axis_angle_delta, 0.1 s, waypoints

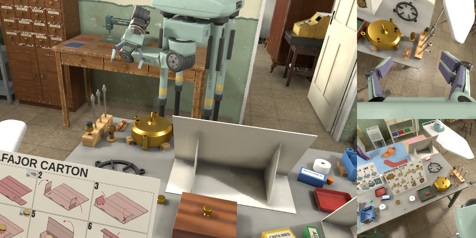R 490 -153 1059, 67 8 -74, 42 -86 29, 106. Base. Camera 1593 509 1485, -83 -30 -47, -38 92 7

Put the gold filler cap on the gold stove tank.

position: 2.4 2.2 -1.0; rotation: 0.11 0.46 0.88 4.6; gripper: 7.4
base: -0.1 0.0 0.0
